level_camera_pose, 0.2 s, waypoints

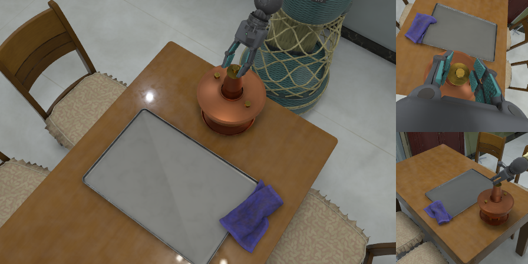R 125 1055 706, -38 77 -51, -80 0 60, 48. Camera 2181, 0 91 41, 100 0 0
R531764427462577449420500560048

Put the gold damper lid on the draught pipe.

R532763427462577449420500560048
